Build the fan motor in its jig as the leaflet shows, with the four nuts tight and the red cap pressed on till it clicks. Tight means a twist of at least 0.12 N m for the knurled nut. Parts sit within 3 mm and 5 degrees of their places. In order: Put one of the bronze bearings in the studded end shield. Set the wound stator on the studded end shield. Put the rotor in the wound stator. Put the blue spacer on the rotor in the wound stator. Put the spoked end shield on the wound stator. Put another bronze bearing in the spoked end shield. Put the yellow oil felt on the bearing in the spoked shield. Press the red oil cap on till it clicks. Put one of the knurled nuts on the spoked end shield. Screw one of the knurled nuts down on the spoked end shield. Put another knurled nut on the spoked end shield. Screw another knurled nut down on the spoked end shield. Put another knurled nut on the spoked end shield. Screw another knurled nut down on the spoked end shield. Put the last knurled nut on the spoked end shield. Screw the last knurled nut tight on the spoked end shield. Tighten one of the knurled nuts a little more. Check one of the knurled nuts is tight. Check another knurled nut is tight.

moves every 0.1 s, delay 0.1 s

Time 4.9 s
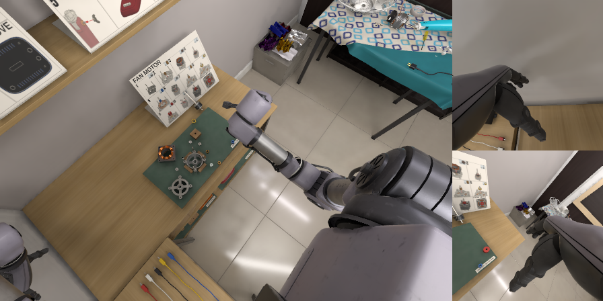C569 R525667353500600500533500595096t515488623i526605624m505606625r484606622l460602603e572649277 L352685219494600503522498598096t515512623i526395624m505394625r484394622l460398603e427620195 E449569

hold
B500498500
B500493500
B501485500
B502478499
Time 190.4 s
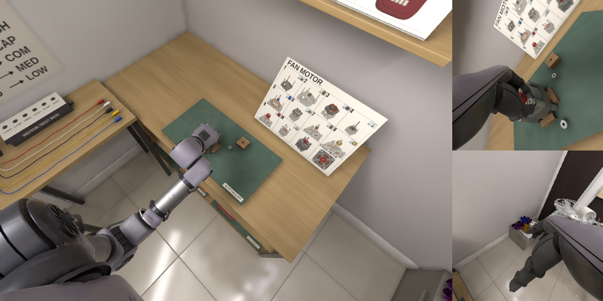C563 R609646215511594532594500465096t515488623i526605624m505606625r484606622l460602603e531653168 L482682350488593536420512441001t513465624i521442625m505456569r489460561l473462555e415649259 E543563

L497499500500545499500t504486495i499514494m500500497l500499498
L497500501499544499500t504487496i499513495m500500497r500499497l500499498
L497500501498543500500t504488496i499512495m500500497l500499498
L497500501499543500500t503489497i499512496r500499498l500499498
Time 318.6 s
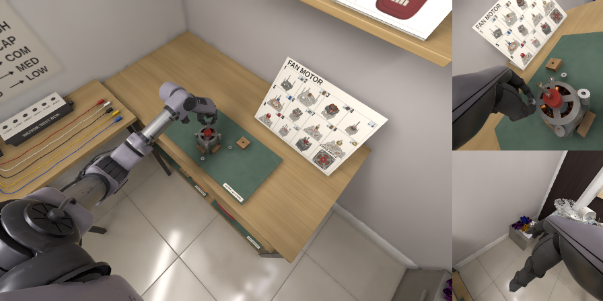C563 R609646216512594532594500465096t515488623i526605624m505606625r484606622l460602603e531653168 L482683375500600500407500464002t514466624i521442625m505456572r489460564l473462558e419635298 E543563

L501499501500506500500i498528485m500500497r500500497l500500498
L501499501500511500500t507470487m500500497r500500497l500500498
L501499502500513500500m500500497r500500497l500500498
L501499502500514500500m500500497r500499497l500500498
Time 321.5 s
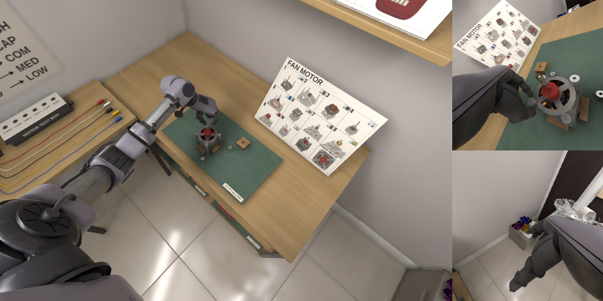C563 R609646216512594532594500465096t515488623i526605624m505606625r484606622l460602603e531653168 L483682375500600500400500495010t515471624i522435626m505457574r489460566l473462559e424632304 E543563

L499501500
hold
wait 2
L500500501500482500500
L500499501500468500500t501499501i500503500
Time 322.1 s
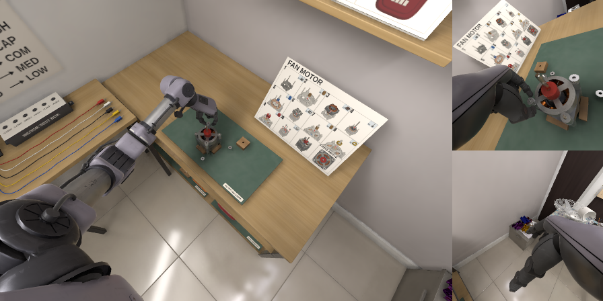C563 R609646216512594532594500465096t515488623i526605624m505606625r484606622l460602603e531653168 L482683375500600500400500491010t515471624i522435626m505457574r489460566l473462559e422633302 E543563

L499500498500477499500t500496501i499506500
Lt500495500i499506499
Lt500494500i499506500
Lt501492497i500508497
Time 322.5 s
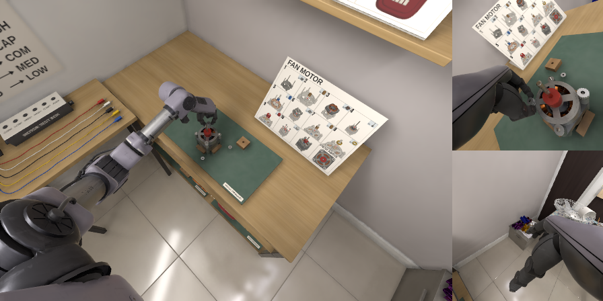C563 R609646215512594532594500465096t515488623i526605624m505606625r484606622l460602603e531653168 L482683375500600500407500464005t515468625i522440626m505457574r489460566l473462559e419635298 E543563

Lt502477491i498522490m500500498r500500498l500500498
Lt504465483i497533481m500500497r500500497
L501500500500505500500t505467485i498531482m500500497l500500497
L501500500500511500500t508468485i497532481m500500497r500500497
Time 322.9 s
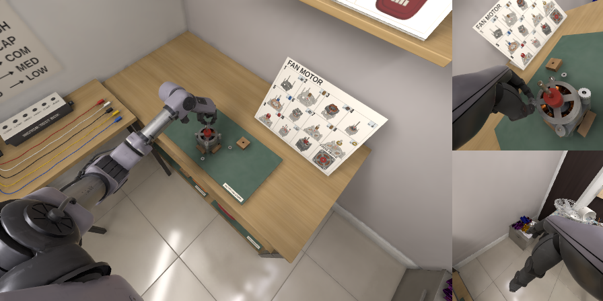C563 R609646216512594532594500465096t515488623i526605624m505606625r484606622l460602603e531653168 L482683375500600500406500465000t511464623i521443625m505457571r489460563l473462557e419635299 E543563

L500499500500514500500t510470485m500500497r500500497l500500498
L500499500500514500500t511471486i498529483m500500497l500500498
L500499500500514501500t511473488i498527485m500500497r500500497l500500498
L500499500500513501500t511474489i498526486m500500497l500499498
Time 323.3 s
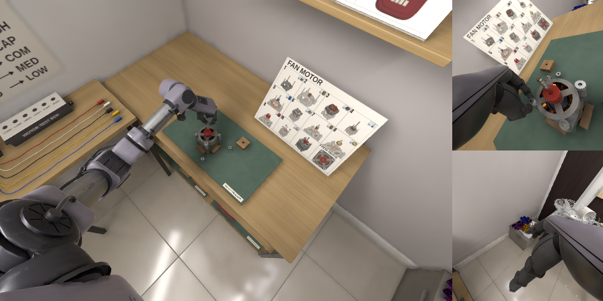C563 R609646216512594532594500465096t515488623i526605624m505606625r484606622l460602603e531653168 L482683375501600500402501482000t510463623i521444625m505457568r489460560l473462555e421633302 E543563

L500499500500508500500t510475489i498525486m500500497r500499497l500499498
L500500499500503500500t509476490i498524488m500500497l500499498
Lt508477490i498523488m500499498l500499498
Lt508478491i498523489r500499499
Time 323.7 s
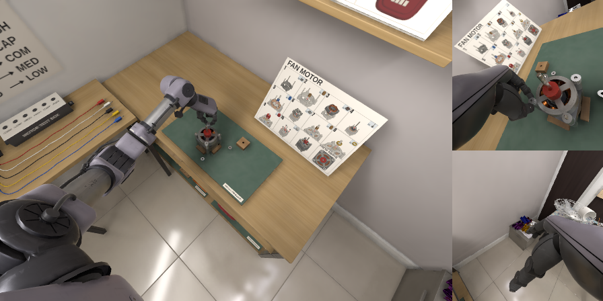C563 R609646216512594532594500465096t515488623i526605624m505606625r484606622l460602603e531653168 L483683375500600500400500495000t513464624i521443625m505457564r488459557l472461552e424632304 E543563

Lt506483494i499518492
Lt502494499i500506498
Lt499500500i500499500m500501501r500501501l500501501
L499500499
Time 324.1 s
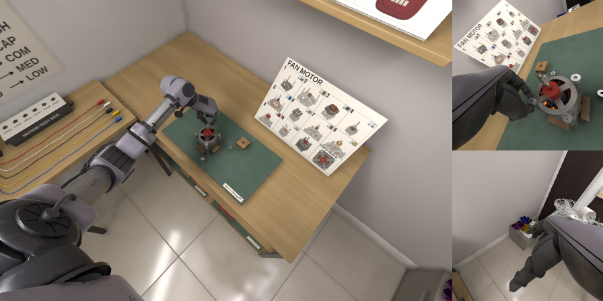C563 R609646216512594532594500465096t515488623i526605624m505606625r484606622l460602603e531653168 L483683375500600500400500495002t513466624i521442625m505456563r488458556l472460551e424632304 E543563

Lt500500499i500499500
hold
Lt501503500i500498500
Lt502506500i500495499m500500503r500500502l500500502
Lt503505501i501494500m500500506r500501505l500501504
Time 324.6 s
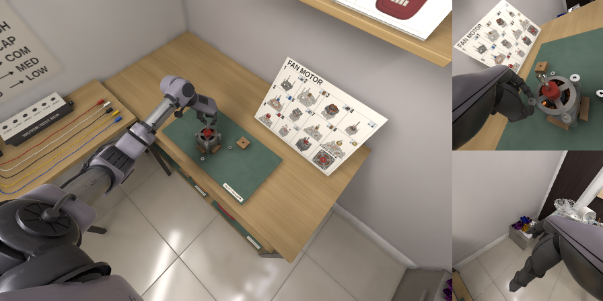C563 R609646216512594532594500465096t515488623i526605624m505606625r484606622l460602603e531653168 L482683375500600500400500494005t512468624i522439626m505457564r488459557l473461552e424632304 E543563

Li500497500m500500506r500501506l500501505
L500500500500497500500t501500501m500500506r500500506l500501505
L500500500500482500500
L499500500500470500500t500497500m500500503r500500503l500500502
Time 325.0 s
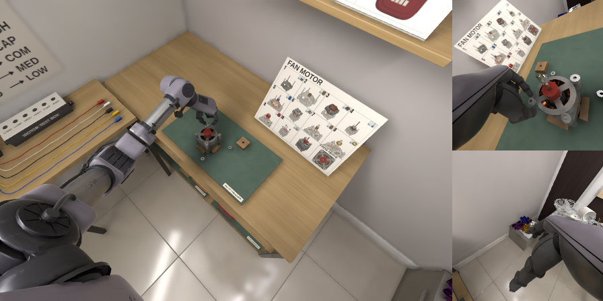C563 R609646216512594532594500465096t515488623i526605624m505606625r484606622l460602603e531653168 L482683375500600500401500489011t515472625i522435625m505457572r489460564l473462558e422633302 E543563

L499500499500477499500t500494499i499504500r500500501
Lt500494499
Lt500495500i499504500
L501500500t500501500i499504500
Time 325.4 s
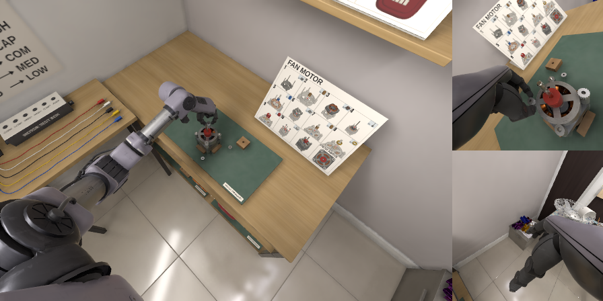C563 R609646215512594532594500465096t515488623i526605624m505606625r484606622l460602603e531653168 L482682375500600500407500464005t515468624i522438625m505457574r489460566l473462559e419635298 E543563

Li499504500
L501500500500501500500t501494498i500505498
L500500500500506500500t502481494i499514494m500500498r500500498l500500498
L500501500500511500500t503471488i498523488m500500497r500500497
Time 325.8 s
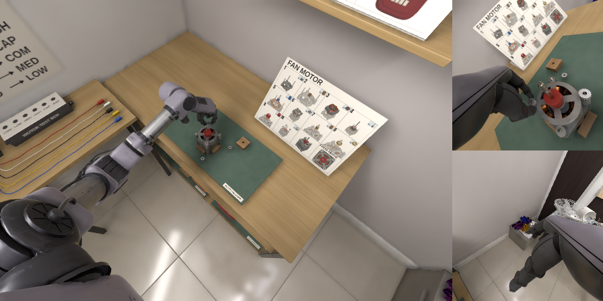C563 R609646216512594532594500465096t515488623i526605624m505606625r484606622l460602603e531653168 L482683375500600500406500466004t514468624i521442625m505457574r489460566l473462559e419635299 E543563

L500500500500513500500t505469487i498526486m500500497r500500497l500500497
L501499500500514500500i498527486m500500497r500500497
L501499501500514500500t507467484i498530483m500500497r500500497l500500498
L501500501500513500500t508463481i498533480m500500497r500500497l500500498
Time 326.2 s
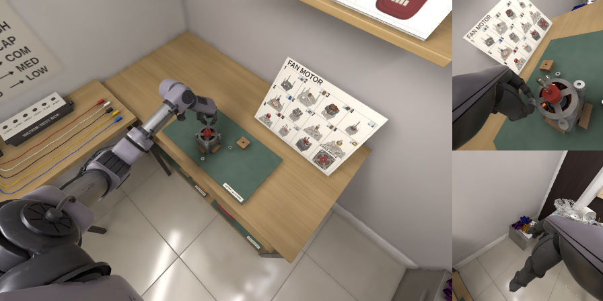C563 R609646216512594532594500465096t515488623i526605624m505606625r484606622l460602603e531653168 L482683375500600500401500485001t513465624i521443625m505457570r489460562l473462556e422633302 E543563

L500500501500508500500t508462480i497534479m500500497r500500497l500500498
Lt510466482m500500497r500499497l500499498
Lt506485492i498522486m500500497l500499498
Lt506488494i498519488m500500497r500499498l500499498
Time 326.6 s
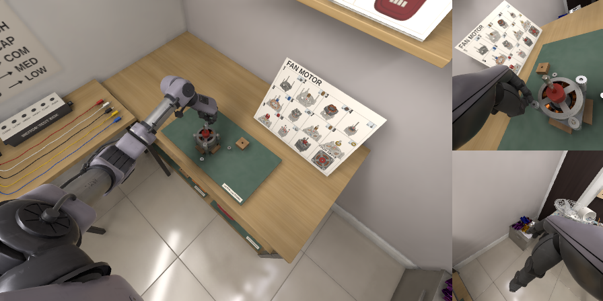C563 R609646216512594532594500465096t515488623i526605624m505606625r484606622l460602603e531653168 L483682376501600500400501494000t512445616i520453620m505456567r488459558l473462554e424632304 E543563

L495501498t504513506i501493503m500501507r500501508l500501506
L496501498t505503503i500503499m500501505r500501506l500501505
L499498499t505494498i499510495m500500501r500499502l500500501
L502496500500500500500t505494498i499512494m500500497r500500497
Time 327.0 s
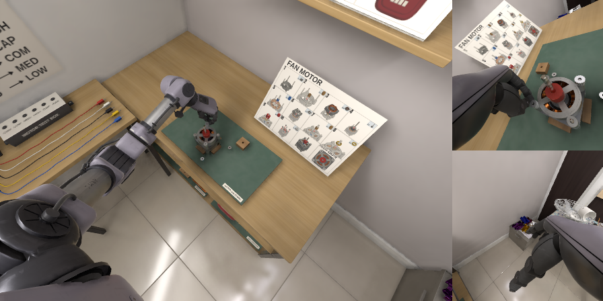C563 R609646216512594532594500465096t515488623i526605624m505606625r484606622l460602603e531653168 L483682375501600500400501494000t512449619i521450622m505457571r489460563l473462557e424632304 E543563

L502495500t504510504i500496502m500500503r500500503l500500502
L500494500t502517506i501490504m500499504r500501505l500501504
L499496500t501519505i501486504m500500505
Lt502520504i501485503
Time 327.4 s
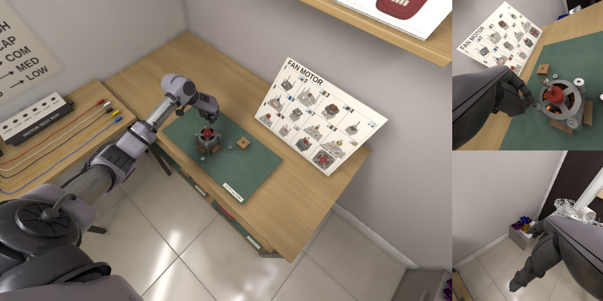C563 R609646216512594532594500465096t515488623i526605624m505606625r484606622l460602603e531653168 L484680376501600500400501494000t511456622i521447624m505456572r489460565l473463559e424632304 E543563

Lt503513502
Lt503510501
Lt503508501
Lt501502500
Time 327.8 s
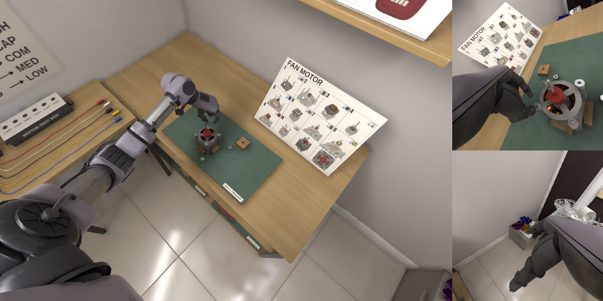C563 R609646216512594532594500465096t515488623i526605624m505606625r484606622l460602603e531653168 L484680375501600500400501494011t515472624i522436626m505457574r489460566l473463559e424632304 E543563

Lt500499500
Lt499498500
Lt499498500
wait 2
L496500499500494500500
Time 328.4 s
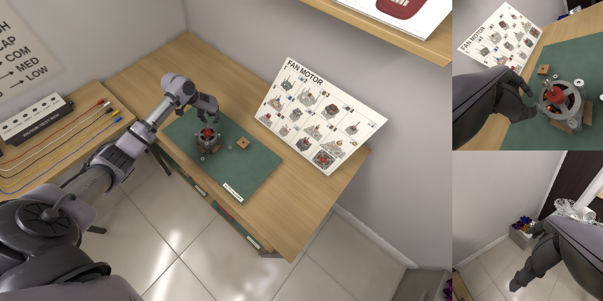C563 R609646216512594532594500465096t515488623i526605624m505606625r484606622l460602603e531653168 L484680375501600500400501494011t515472624i522436626m505457574r489460566l473463559e424632304 E543563

L492501498500489501500
L493504498500490501500
L498507499500492500500
L501507500
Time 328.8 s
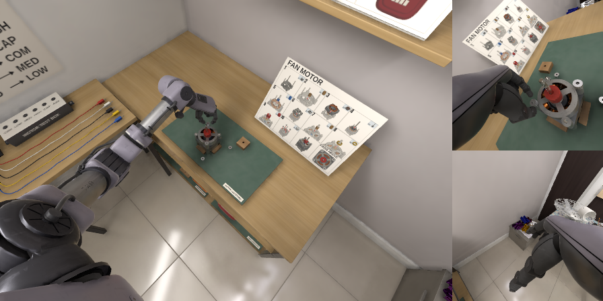C563 R609646216512594532594500465096t515488623i526605624m505606625r484606622l460602603e532653168 L482681375500600500402500481010t515472624i522436626m505457574r489460566l473463559e420633301 E543563

L501505500500499500500t500498500i500503500
Lt500495500i499506500
Lt500495500
Lt500495500i499506500
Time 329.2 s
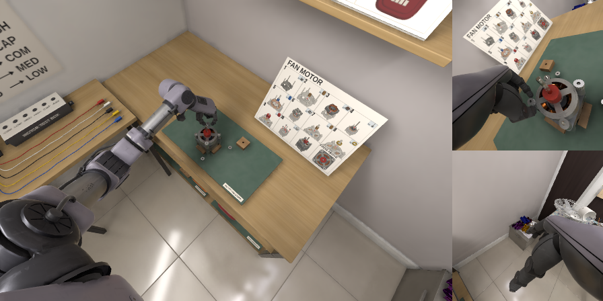C563 R609646216512594532594500465096t515488623i526605624m505606625r484606622l460602603e531653168 L482683375500600500402500479007t515470624i522438626m505457574r489460566l473463559e420634301 E543563

Lt501496499i500504499
L500500500t502486495i499514494m500500498r500500498l500499498
Lt502477491i498522489m500500497r500500497l500500497
L500500500500502500500t503476490i498522488m500500497
L500499500500505500500t504474489i498525487m500500497r500500497l500500498
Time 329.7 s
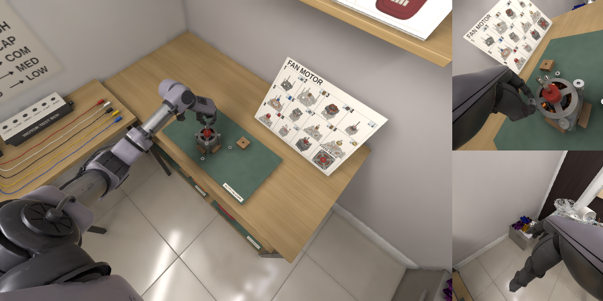C563 R609646216512594532594500465096t515488623i526605624m505606625r484606622l460602603e531653168 L482683375500600500402500479001t513466624i521443625m505457572r489460564l473462557e420633301 E543563

L500499501500507500500t506472487i498527485m500500497r500500497l500500498
L500499501500507500500t506471487i498528485m500500497l500500498
L500499501500507500500m500500497r500500497l500500498
L501499501500507500500i498528484m500500497l500499498
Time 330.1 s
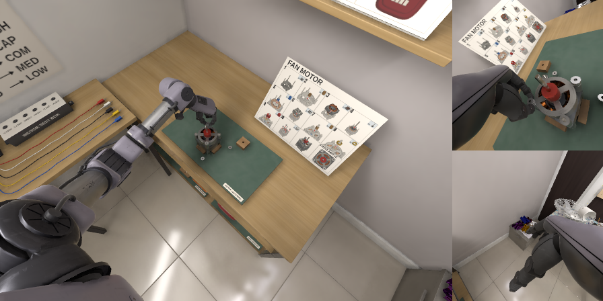C563 R609646216512594532594500465096t515488623i526605624m505606625r484606622l460602603e531653168 L482683375500600500401500488001t513466623i521443625m505457569r489460561l473463555e421633302 E543563

Lm500500497r500499497l500499498
hold
L500499500500501500500m500499498r500499498l500499498
hold
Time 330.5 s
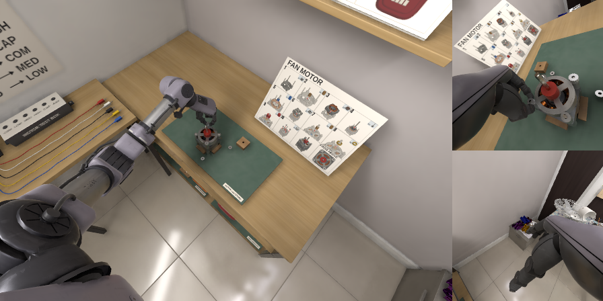C563 R609646216512594532594500465096t515488623i526605624m505606625r484606622l460602603e531653168 L482683375500600500400500494001t514466624i521443625m505457565r488459557l473462552e423632304 E543563

hold
Lm500499498r500498499l500499499
hold
L500499501
L500498501
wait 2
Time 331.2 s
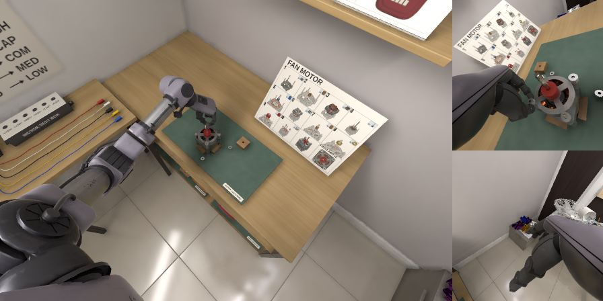C563 R609646216512594532594500465096t515488623i526605624m505606625r484606622l460602603e531653168 L482683375500600500400500494003t514467624i521443625m505455562r488457556l472460550e423632304 E543563

Lt505477491i498522489
Lt502492498i500508497
Lt500501500i500499500
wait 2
Lt500500499i500500499
Lt500502500i500498500
Lt500504500i501496500
Li500497500
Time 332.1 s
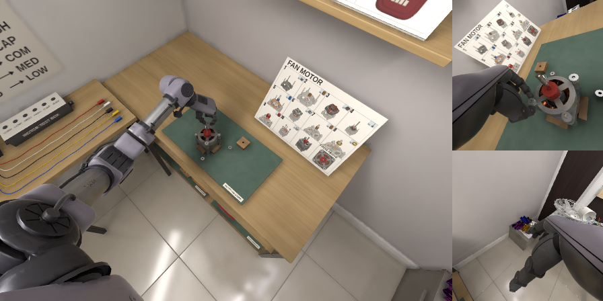C563 R609646216512594532594500465096t515488623i526605624m505606625r484606622l460602603e531653168 L482682375500600500400500495007t514469624i522440625m505455562r488457556l472460550e423632304 E543563

Lt500502500m500501504r500502504l500501503
Lt501500500i500499500m500502507r500503506l500501504
Lm500501508r500503507l500501505
Li500499501m500500506r500501506l500501505
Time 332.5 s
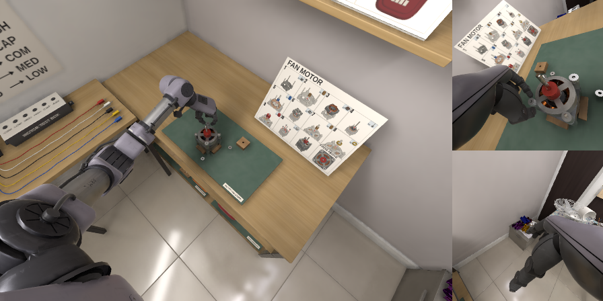C563 R609646216512594532594500465096t515488623i526605624m505606625r484606622l460602603e531653168 L482682375500600500400500495010t514472624i522437625m505457568r489460560l473461554e423632304 E543563

Lm500500505r500500504l500501504
Li500499500l500501503
L500501500m500500502r500500501
Lr500500501l500500501
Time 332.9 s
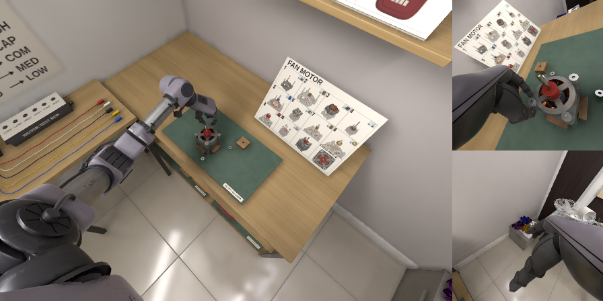C563 R609646216512594532594500465096t515488623i526605624m505606625r484606622l460602603e531653168 L482682375500600500400500495010t514472624i522436626m505457573r489460565l473462558e423632304 E543563

Ll500500501
hold
hold
L501489499t500502500i500498500
L503477497
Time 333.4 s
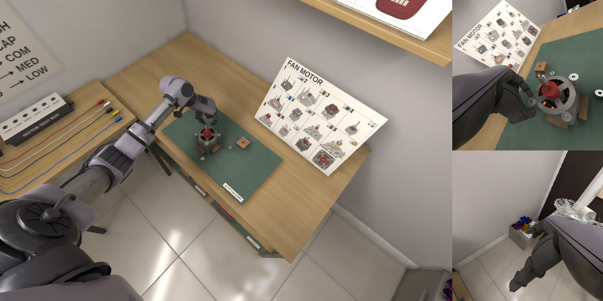C563 R609646216512594532594500465096t515488623i526605624m505606625r484606622l460602603e531653168 L482682375500600500400500495011t514472624i522436625m505457574r489460566l473462560e423632304 E543563

L509467492502498500500
L518465484503497500500
L526475476503497500500
L532489472503498499500
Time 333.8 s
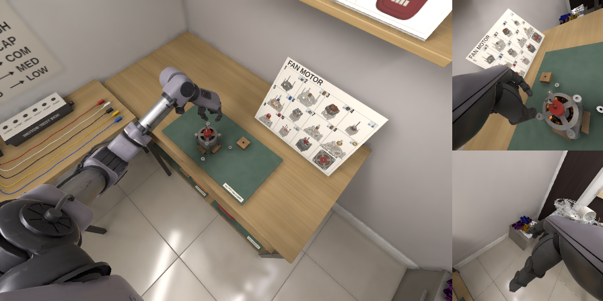C563 R609646216512594532594500465096t515488623i526605624m505606625r484606622l460602603e531653168 L489667369500600504400500491014t514474624i522434625m505457574r489460566l473462560e420633301 E543563

L533503472503498499500
L530514474503497499500
L523529480504497500500
L516540486504497500500
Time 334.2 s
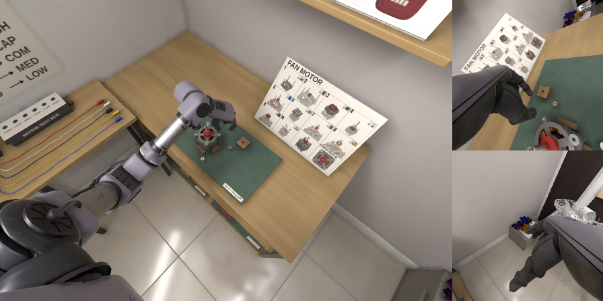C563 R609646216512594532594500465096t515488623i526605624m505606625r484606622l460602603e531653168 L501671359501600509401502488014t514474624i522434625m505457574r489460566l473462560e428641293 E543563

L512547490504497500500
L509546491504498500500
L505529494
hold
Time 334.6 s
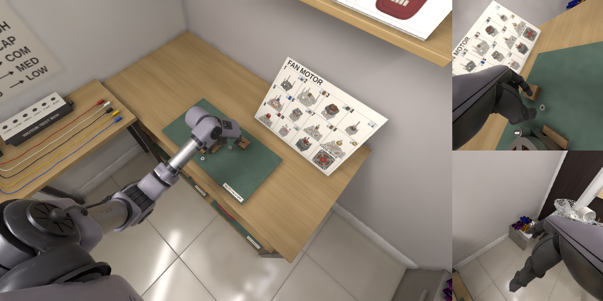C563 R609646215512594532594500465096t515488623i526605624m505606625r484606622l460602603e531653168 L506691354500599514401503484014t514474624i522434625m505457574r489460566l473462560e437648280 E543563

hold
hold
L500500500
hold
